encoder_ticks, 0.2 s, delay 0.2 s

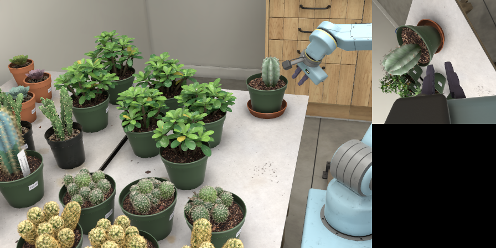R joints -48 -58 -78 121 -90 63 102, 265 -418 185, 45 -30 -84, -71 44 -54, 20. Torso joints 391. Camera 147 969 848, 31 -80 -52, -95 -31 -8
1497,1389,1163,3427,1027,2764,3213,20,391

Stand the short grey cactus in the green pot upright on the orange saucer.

1516,1386,1188,3433,1037,2781,3199,20,391
